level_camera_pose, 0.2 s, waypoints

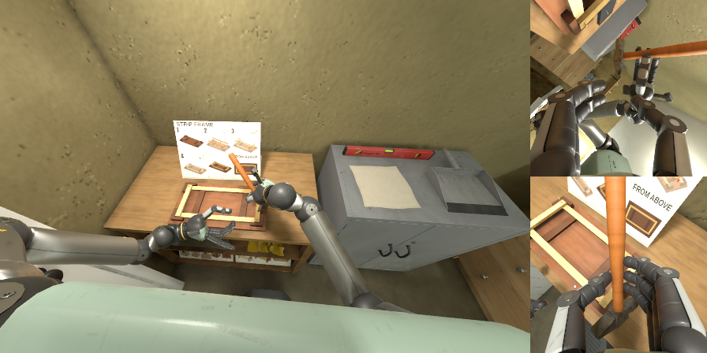R -37 592 390, -37 74 56, 77 -10 64, 15, tips 0 -18 144, 23 15 146, 0 14 146, -23 11 148. L -131 607 279, 96 -4 27, -21 -73 65, 37, tips 0 28 145, 23 -26 146, 0 -27 146, -23 -103 129. Base. Head 5 52. Camera 765, 0 79 62, 100 0 0
R491648348463574556577490564015t500500500i500500500m500500500r500500500 L467652320596496527479427565037t500500500i500500500m500500500r500500500 B500500500 E500500

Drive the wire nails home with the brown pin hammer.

R492645346458568560580497560000t500520491i500489496m500491497r500485494 Lt500501500r500501500
